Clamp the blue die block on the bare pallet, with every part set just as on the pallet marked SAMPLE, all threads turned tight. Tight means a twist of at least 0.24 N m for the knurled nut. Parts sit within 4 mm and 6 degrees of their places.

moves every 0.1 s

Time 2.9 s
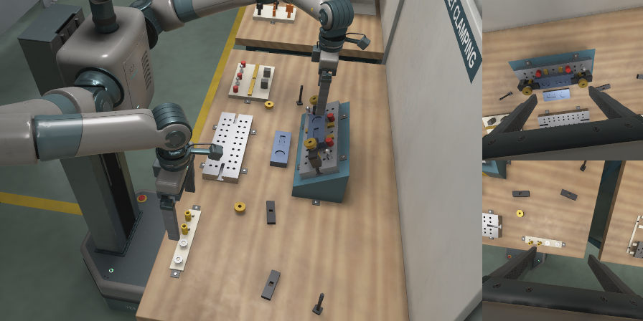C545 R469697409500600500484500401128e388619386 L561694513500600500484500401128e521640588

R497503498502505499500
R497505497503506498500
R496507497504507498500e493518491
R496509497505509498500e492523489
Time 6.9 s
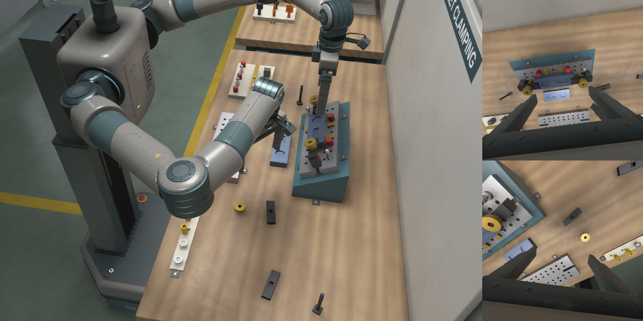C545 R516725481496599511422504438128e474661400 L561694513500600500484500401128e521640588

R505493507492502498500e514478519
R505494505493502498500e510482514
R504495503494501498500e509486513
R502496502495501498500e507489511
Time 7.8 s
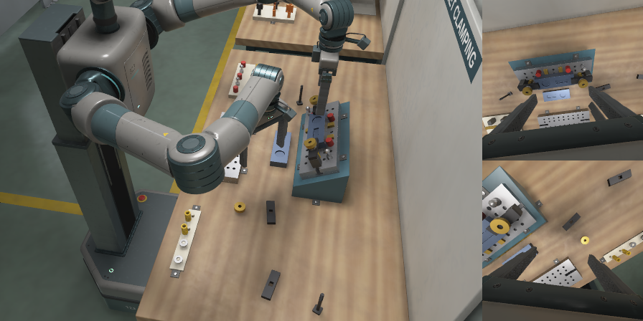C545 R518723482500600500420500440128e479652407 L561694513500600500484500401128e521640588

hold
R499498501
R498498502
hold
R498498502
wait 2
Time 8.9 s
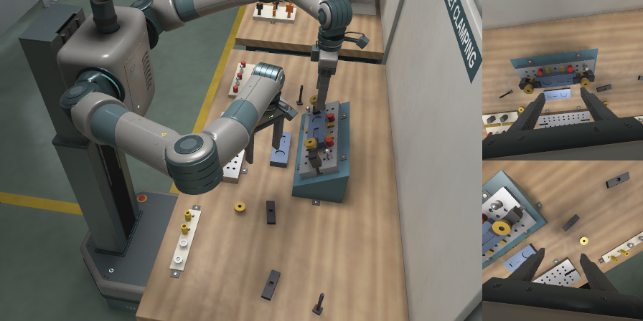C545 R519720480500600500421500439077e478651407 L561695516500600500487500401074e521640590

R508478476500496500460 L493508536500485500460
R509480471500495500460 L492509539500483500460
R511486468499495500478 L492509540500482500478
R513495460499496500500 L493509540500482500500
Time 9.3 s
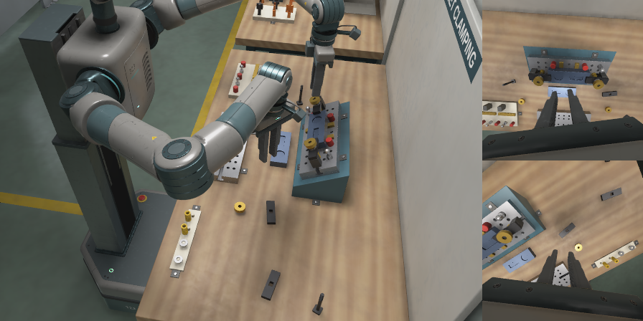C545 R522714471500600500424500435026e473650402 L559698528500600500506500400026e522640603

R516503452499496500500 L493509540500481501500
R518510444500496500500e481513480 L492510540500482501500
R520513440500495499500e480513480 L492510540500482501500
R520515438500495499500 L492510540500482500500
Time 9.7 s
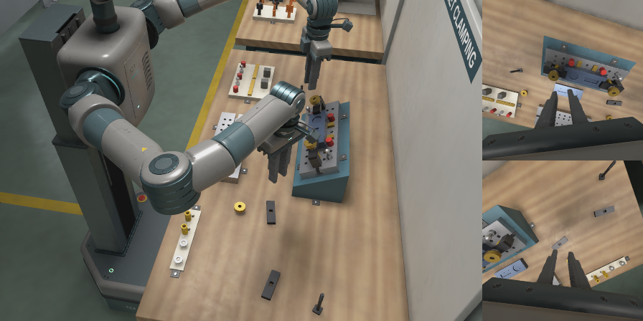C545 R529717453500600501427500431026e467654396 L556702541500600500527500404026e520642616

R520515437499495499500 L492509540500481500500
R521515436499496499500 L492509540500482500500e491503536
R521515437499496500500 L492509540500482500500e490503535
R521514437499496499500 L492509540500482501500e489504535
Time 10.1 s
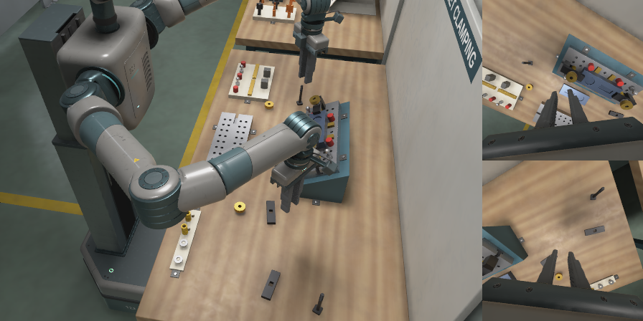C545 R536723432500600501431500428026e462659390 L554705554501600500546500411026e517643629

R521515437499495499500 L492510540500482501500e488506535
R521515437499495499500 L492510541500481501500
R521515437499495499500 L492509540500482500500
R521515437499496500500 L493509540500482500500
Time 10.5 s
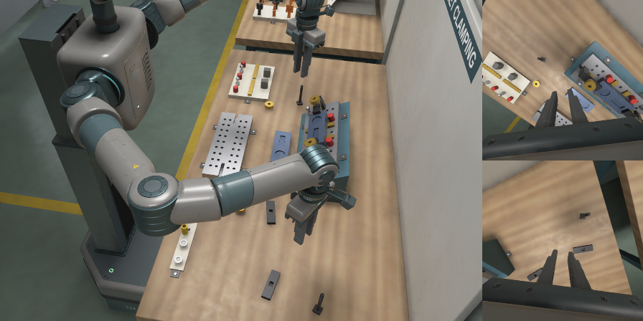C545 R544728411500600501435501424026e461662389 L552709567500600500564500423026e512644641

R521514438499496499500 L492509540500482500500
R520513442499496499500 L492510540500482500500
R517513448 L492510540500481500500
R515514456 L492512541500482500500
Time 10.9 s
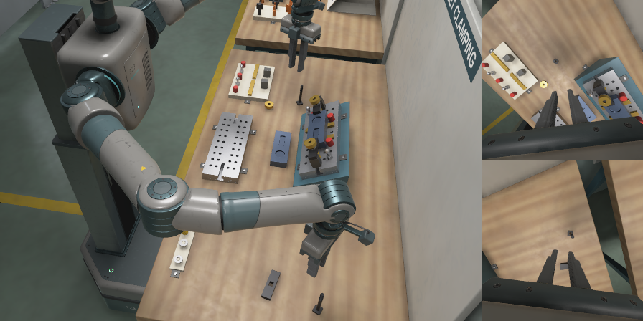C545 R550733392500600501438501422026e464666391 L549712580500600500578499438026e507647653

R513516464 L492515542500482501500e482508529
R510518474 L491522547500482501500
R506518484 L491529552500481500500
R503513493 L489534557500481500500
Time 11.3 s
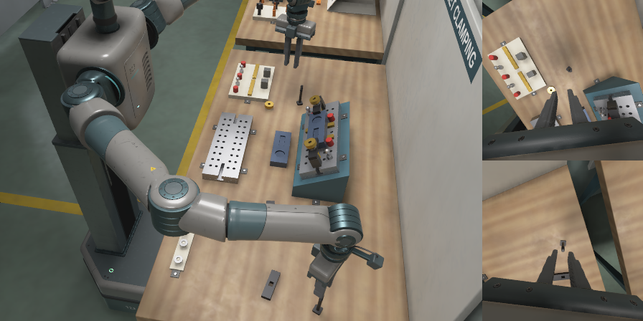C545 R553739383500600501438501421026e468669394 L547720595500600500590500456026e499651664

R501506498 L489537559500482500500
L489537559500482500500
R499499500499500500500 L489538558501482500500
L490536554501485500500
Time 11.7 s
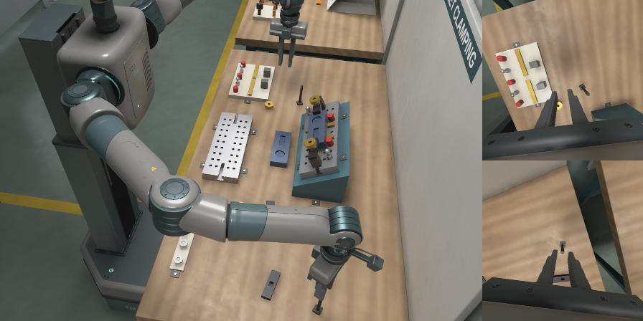C545 R554740383500600500438500421026e469670394 L543732614500600499597500475026e488660677

L490534550501488500500e471517525
L492531543500493500500
L493529534
L495527524
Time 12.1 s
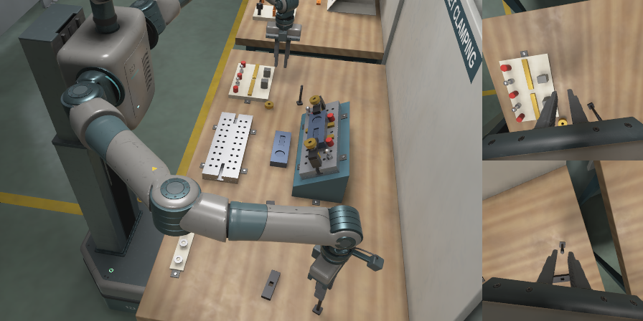C545 R554740383500600500438500421026e469670394 L541743628500600499599500483026e479665685

L496525515
L498516507
L499508503
hold
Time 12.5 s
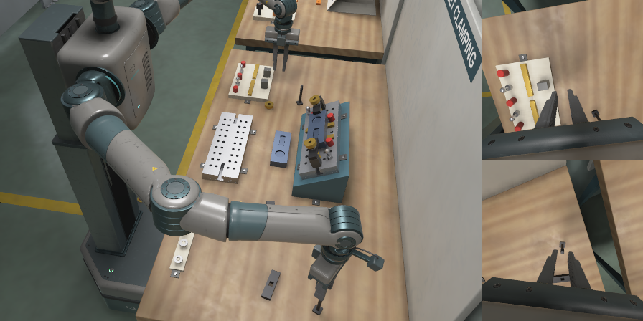C545 R554740383500600500438500421026e469670394 L541748631500600500599500483026e477668686

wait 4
L498498500
R498500499
L498498499
hold
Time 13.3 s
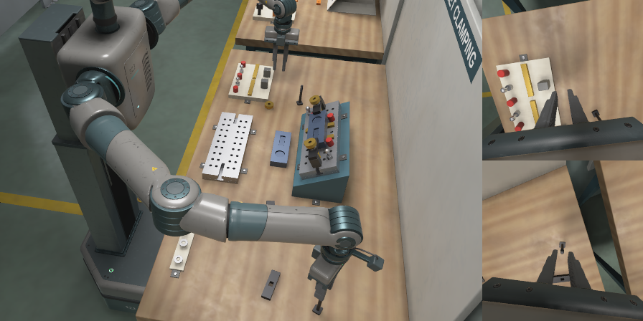C545 R554740383500600500438500421026e469671394 L540748631500600500599500483026e476668686

R499499500
L499499500
hold
R499500501500499500500
R499506501500497500500
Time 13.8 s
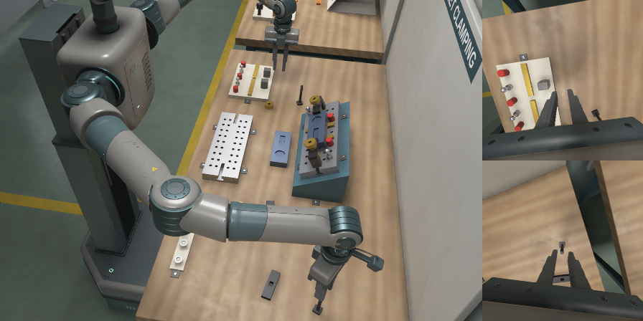C545 R554740383500600500438500421026e469671394 L540748630500600500599500483026e476668686

R499514502500494500500
R499521502e503509503
R499524501e504509504
R499522501
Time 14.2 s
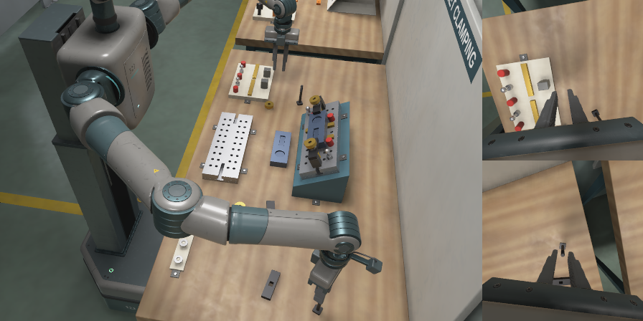C545 R554746383500600500442500418026e469673394 L540748630500600500599500483026e476668686

R498518500
R499511501
hold
hold
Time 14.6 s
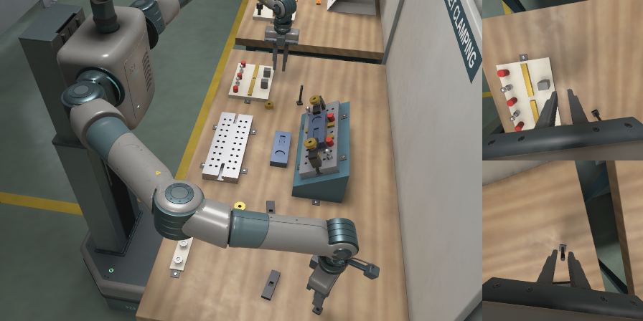C545 R554751383500600500443500418026e469675395 L540748630500600500599500483026e476668686

hold
R499499500500500500474
hold
hold
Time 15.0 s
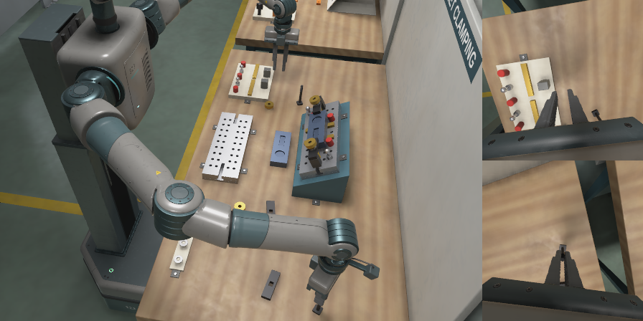C545 R554751383500600500442500418009e470675395 L540748631500600500599500483026e476668686

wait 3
R498494502
R497487504
R493480511
R488477520
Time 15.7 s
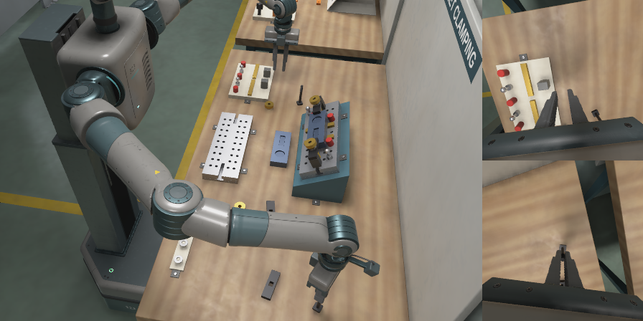C545 R554748384500600500442500418009e469673394 L540748630500600500599500483026e476668686

R482478533501499500500
R477480545501497500500
R472484554501494500500
R470487559501492500500
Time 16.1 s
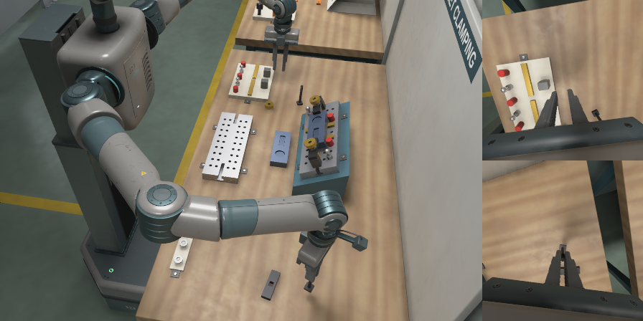C545 R547742397500600499445500417009e462670389 L540748630500600500599500483026e476668686

R468490560501490500500
R468492561501489501500
R468493562501489501500
R469493562501489501500e499493500
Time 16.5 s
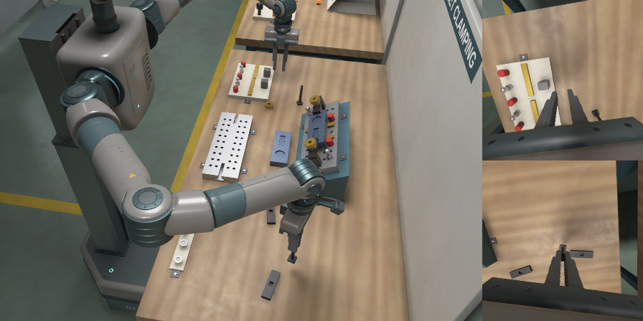C545 R537739416501600499455500411009e457668386 L540748630500600500599500483026e476668686

R469493562501489501500
R469493561501489501500
R468494562501489501500
R469494562501488501500
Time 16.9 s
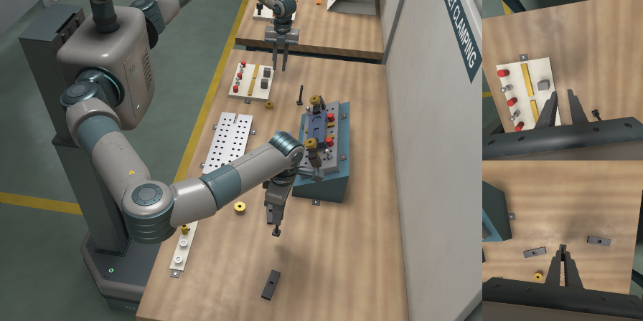C545 R527737436500600499466499406009e458666387 L540748631500600500599500483026e477668686

R469494562501488500500
R469493562501488500500
R470493559501490500500e522491517
R471494556501491501500
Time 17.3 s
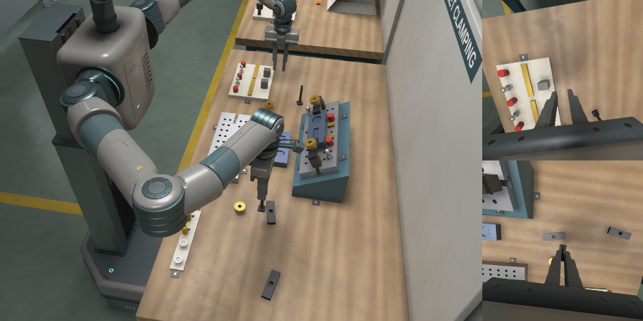C545 R517736456501600500479500402009e463664390 L540748631500600500599500483026e477668686

R474497549
R477501543
R482506534
R487512524
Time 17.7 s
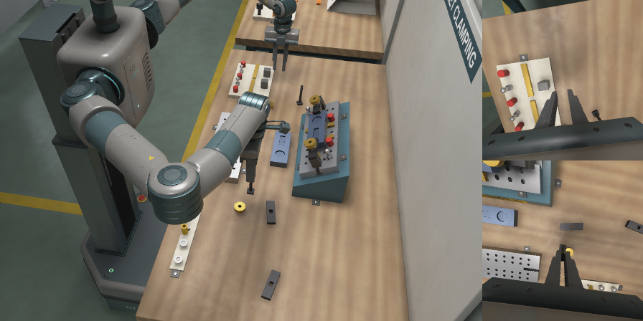C545 R510735471500600500483500401009e470663396 L540748631500600500599500483026e477668686

R492513514
hold
hold
hold
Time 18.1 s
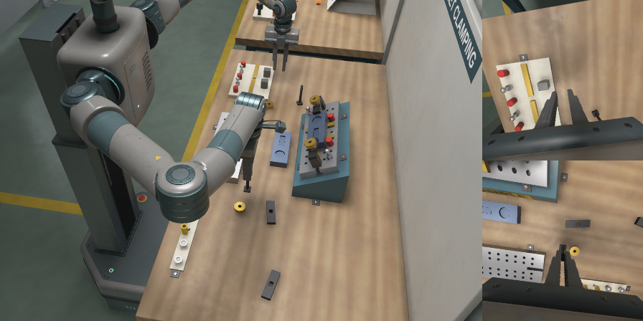C545 R508739475500600500483500401009e472665398 L540748631500600500599500483026e477668686

hold
hold
hold
hold
R499500498
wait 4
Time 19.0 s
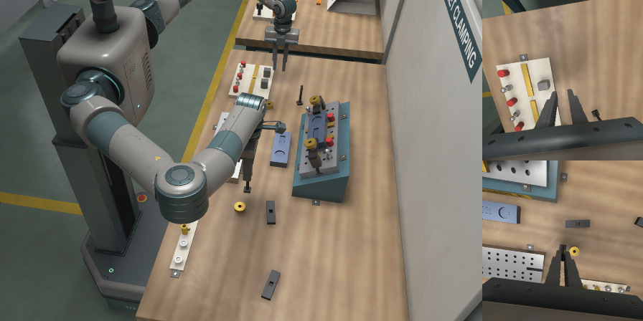C545 R508739475500600500483500401009e472665397 L540748631500600500599500483026e476668686

B496502500
B485506500
B470512500
R495496502 B457517499
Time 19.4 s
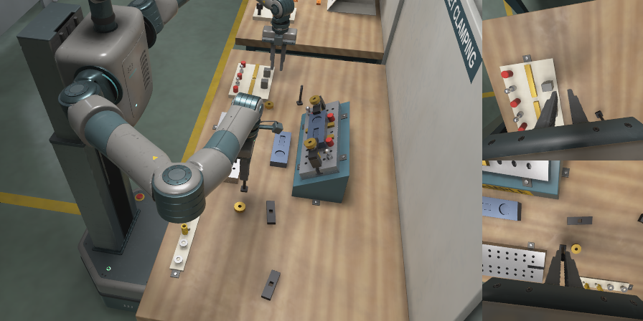C545 R504740477499600501483501401009e467665401 L536749633499600500599501483026e471668690

B451519499
R497497502499499499500 B454518500
B464514500
B480508500
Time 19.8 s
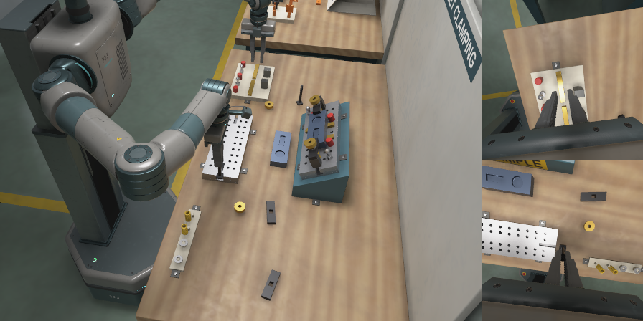C545 R484738489501600499484500401009e450665411 L517747645501600499599499483026e454668700

hold
hold
hold
hold
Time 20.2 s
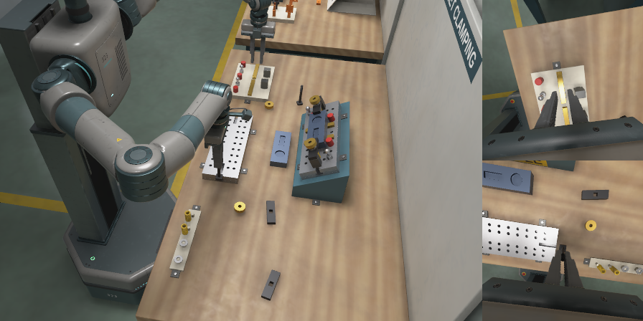C545 R485740488499600500484500401009e449665412 L518749644500600500599500483026e454668700

hold
hold
hold
hold
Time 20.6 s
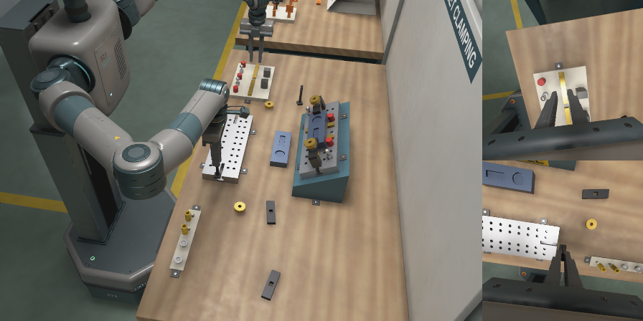C545 R484739489500600500484500401009e449665412 L517748645500600499599500483026e453668700

hold
hold
hold
hold
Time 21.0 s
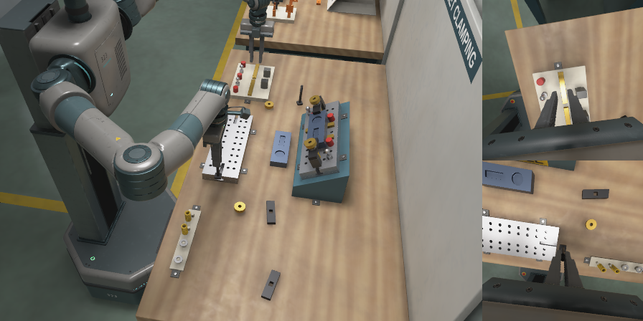C545 R484739489500600500484500401009e449665412 L517748645500600500599500483026e453668700

R499500500 L499500499
R500506500 L500506499
R500513501 L500513500
R500519501 L499519500
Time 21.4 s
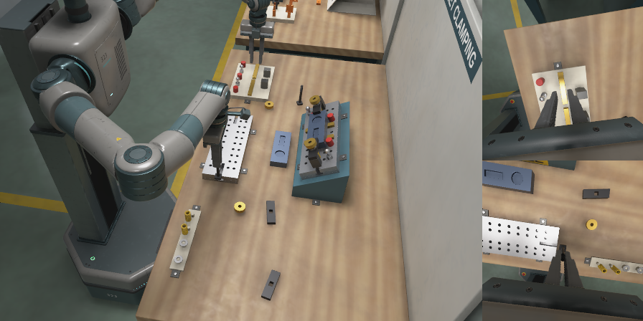C545 R484741489500600500484500401009e449666412 L517750644500600499599500483026e454668700

R500521500 L499520500
R499516499 L499515500
R499508499
hold
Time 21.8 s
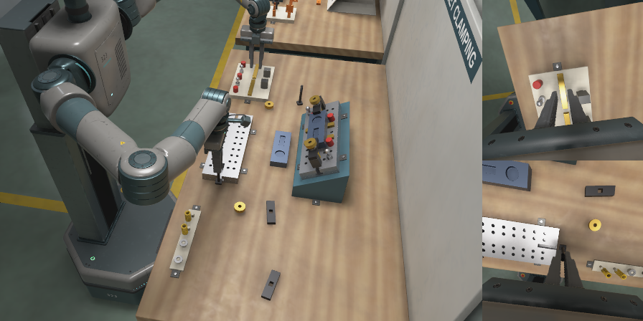C545 R485747489500600500484500401009e450669412 L517756645500600500599500483026e454670700

hold
hold
R499500500500501500500 L499499499
R499501501500502500500
R499502503501503500500
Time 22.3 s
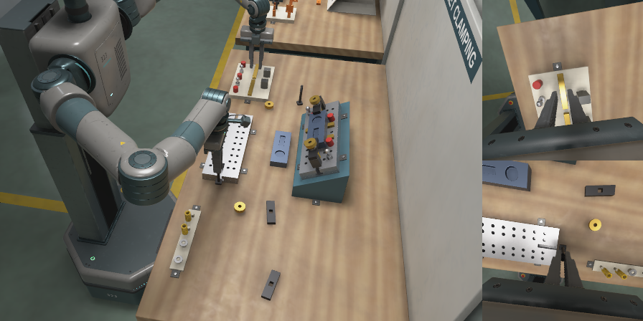C545 R485747489500600500483500401009e450669412 L517756645500600499599500483026e454670700

R499503503501503500500
R499503504501503500500
R500502504
R500502504
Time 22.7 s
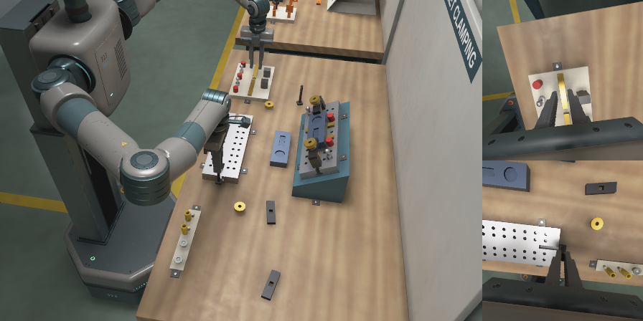C545 R485748490500600501480501402009e450670413 L517756645500600500599500483026e454670700

R500502503
R499502502
R499502502
R499502502
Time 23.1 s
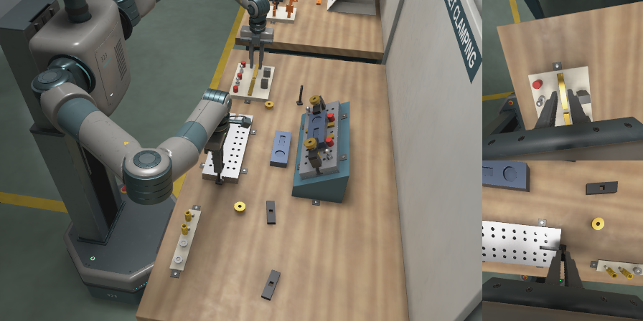C545 R485749491500600500480499402009e451671414 L517756645500600500599500483026e454670700

R499503503
R499502503
R499500503
R499499504
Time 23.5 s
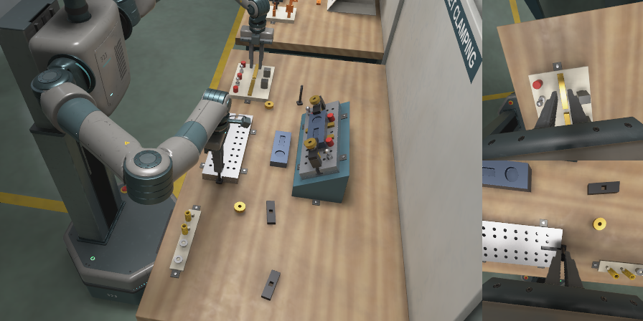C545 R485749492500600500480500402009e452671414 L517756645500600499599500483026e454670700

R500499505500500500500
R500499505
hold
R499499502
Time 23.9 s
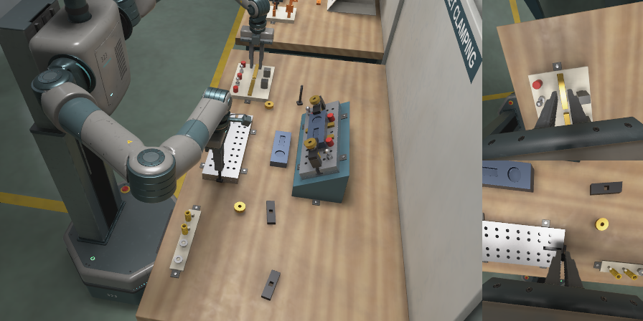C545 R485749494500600500480500402009e453671416 L517756645500600500599500483026e454670700

hold
hold
hold
R500499506 L499505500501498500500
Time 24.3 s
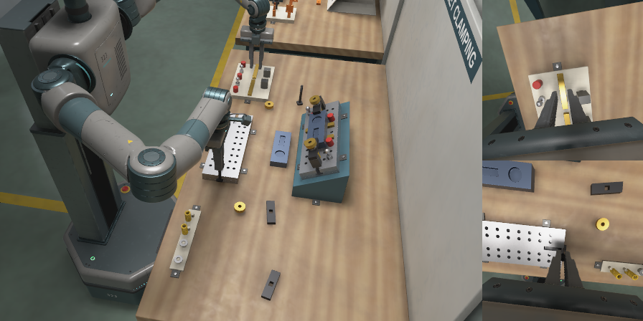C545 R485749494500600500480500402009e453671416 L517756645500600500599500483026e454670700

R501499513 L499511500
R503499519 L499516500501498500500
R503499522e517496519 L500515500
R503498523e517498519 L499510500
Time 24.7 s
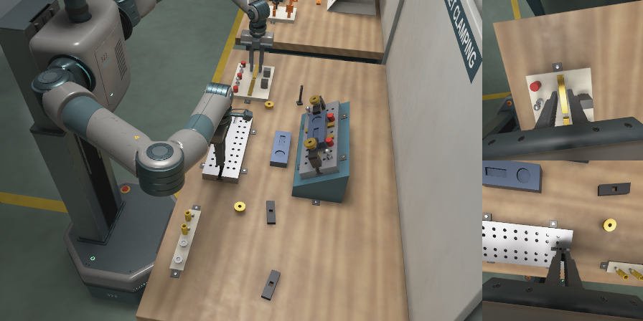C545 R487749500500600500479500402009e457671420 L517761645500600500599500485026e455672699

R503498522e516497519 L499504499500499499475
R502499518
R502499513
R500499507 L499499499500500500500
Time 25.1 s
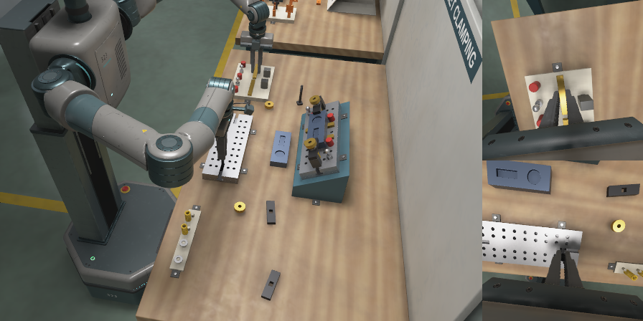C545 R488749506500600500479500402009e462670425 L517761645500600500599500486016e455672699

L499498499
L499490499
R499499500500500500510 L499480499
L499468499
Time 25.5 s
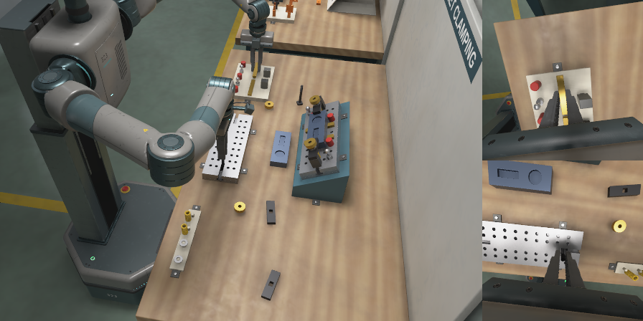C545 R488749507500600500480500402019e462670426 L517758645500600500599500485016e455672699

L498461498e500486499
L496462490
R499498499 L494467479500501500500
R499491499 L490478461500507500500
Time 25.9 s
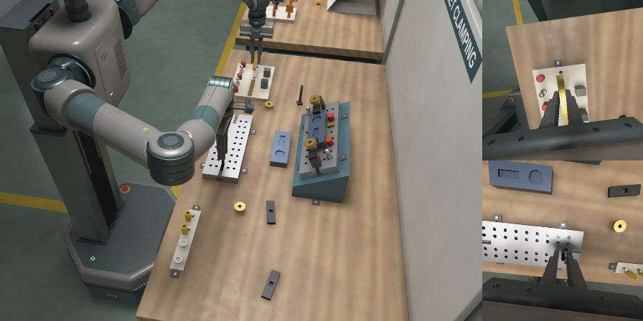C545 R488749507500600500479500402019e463670426 L516747641500600500599500485016e454667700

R499482498 L487487447501514500500
R498473496 L484495436501524500500
R495470491 L482499431500532501500e540490466
R491475482 L481501429500537501500
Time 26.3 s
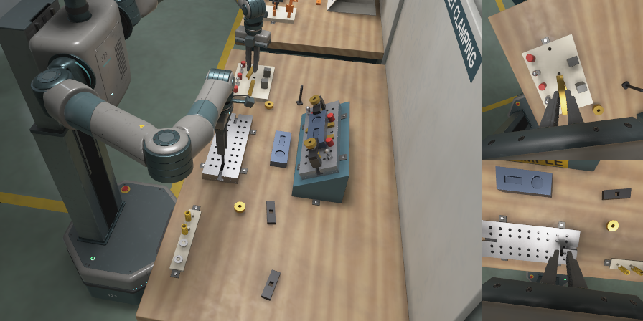C545 R487741505500600500479500402019e461666425 L512746621500600501591500459016e464665692

R486484470501500500517 L481501428499539501500
R482494457 L482501428499539500500
R477502447 L482501428499540500500
R474507440500499500500e450507454 L482502428500540500500e542496444
